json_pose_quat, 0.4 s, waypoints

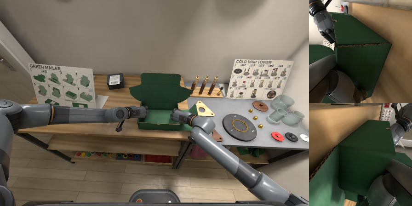R 568 -141 840, 84 -6 -53, 8 100 2, 0, tips 15 33 108, 24 48 107, 6 45 63, -14 43 56. L 582 86 835, 74 3 -67, 0 100 5, 5, tips 15 -37 122, 24 -58 123, 6 -58 124, -14 -58 121. Base. Head 0 49. Camera 126 0 1435, 66 0 -75, 0 -100 0
{"right": {"position": [0.568, -0.141, 0.840], "rotation": [0.482, 0.040, 0.875, -0.010], "gripper": 0.000, "thumb": [0.015, 0.033, 0.108], "index": [0.024, 0.048, 0.107], "middle": [0.006, 0.045, 0.063], "ring": [-0.014, 0.043, 0.056]}, "left": {"position": [0.582, 0.086, 0.835], "rotation": [0.405, 0.010, 0.914, 0.022], "gripper": 0.005, "thumb": [0.015, -0.037, 0.122], "index": [0.024, -0.058, 0.123], "middle": [0.006, -0.058, 0.124], "ring": [-0.014, -0.058, 0.121]}, "base": [0.000, 0.000, 0.000], "head": [0.001, 0.850]}

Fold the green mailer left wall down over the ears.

{"right": {"position": [0.572, -0.145, 0.842], "rotation": [0.477, 0.039, 0.878, -0.014], "thumb": [0.015, 0.032, 0.108], "index": [0.024, 0.049, 0.107], "ring": [-0.013, 0.043, 0.056]}, "left": {"position": [0.582, 0.087, 0.832], "rotation": [0.409, 0.010, 0.912, 0.021], "gripper": 0.001, "thumb": [0.018, -0.052, 0.117], "index": [0.023, -0.051, 0.122], "middle": [0.006, -0.054, 0.123], "ring": [-0.014, -0.056, 0.120]}, "base": [0.000, 0.000, -0.001]}
